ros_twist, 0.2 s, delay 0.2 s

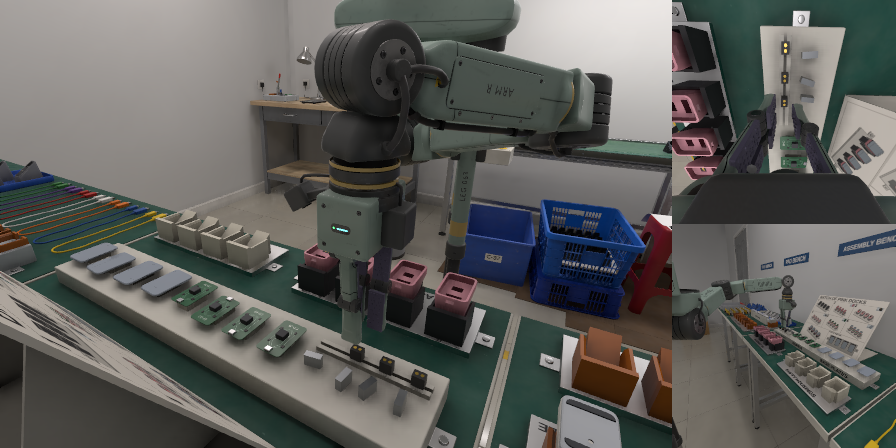R 754 39 62, 0 0 -100, 98 -21 0, 20. Base. Camera 1068 118 309, -87 -29 -39, -32 95 1

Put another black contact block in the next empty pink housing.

twist: {linear: {x: 0.000, y: -0.001, z: -0.058}, angular: {x: 0.00, y: 0.00, z: -0.05}}
gripper: {position: 0.020}
cmd_vel: {linear: {x: 0.000, y: 0.000}, angular: {z: 0.00}}
